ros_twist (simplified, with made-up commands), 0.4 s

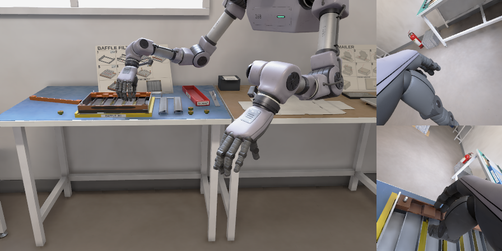R 544 -368 860, 0 1 -100, 72 69 0, 34, tips 15 22 124, 23 71 125, 5 71 125, -13 72 122, -33 72 109. L 594 424 885, 0 0 -100, -100 0 0, 96, tips 15 12 123, 26 -105 124, 5 -106 125, -16 -106 122, -40 -102 103. Base. Camera 1065 931 1225, -51 -79 -34, -84 54 1

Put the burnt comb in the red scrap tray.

right_twist: {linear: {x: 0.129, y: -0.015, z: 0.000}, angular: {x: -0.02, y: -0.01, z: 0.59}}
right_gripper: {position: 0.034}
right_thumb: {thumb_x: 0.000, thumb_y: 0.000, thumb_z: 0.000}
right_index: {index_x: 0.000, index_y: 0.000, index_z: 0.000}
right_middle: {middle_x: 0.000, middle_y: 0.000, middle_z: 0.000}
right_ring: {ring_x: 0.000, ring_y: 0.000, ring_z: 0.000}
right_little: {little_x: 0.000, little_y: 0.000, little_z: 0.000}
left_twist: {linear: {x: 0.000, y: 0.000, z: 0.000}, angular: {x: 0.00, y: 0.00, z: 0.00}}
left_gripper: {position: 0.096}
left_thumb: {thumb_x: 0.000, thumb_y: 0.000, thumb_z: 0.000}
left_index: {index_x: 0.000, index_y: 0.000, index_z: 0.000}
left_middle: {middle_x: 0.000, middle_y: 0.000, middle_z: 0.000}
left_ring: {ring_x: 0.000, ring_y: 0.000, ring_z: 0.000}
left_little: {little_x: 0.000, little_y: 0.000, little_z: 0.000}
cmd_vel: {linear: {x: 0.000, y: 0.000}, angular: {z: 0.000}}
